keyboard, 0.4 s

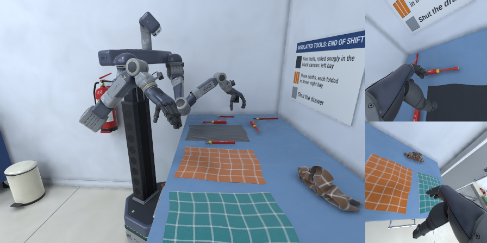R -71 225 720, 0 100 0, 84 0 -54, 96, tips 15 -12 123, 21 106 124, 4 106 125, -13 107 122, -28 104 102. L 354 308 1255, 6 100 -7, -94 4 -35, 75, tips 15 -2 125, 23 -92 126, 6 -91 125, -10 -40 66, -22 -39 59. Base. Camera 1282, -1 30 95, 100 4 0

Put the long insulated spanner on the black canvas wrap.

L> d40 f15 w52 k1 q14 l1 x18 thumb 0 -10 0 index 0 4 0 middle 0 5 -1 ring 1 0 -1 little 0 0 -1
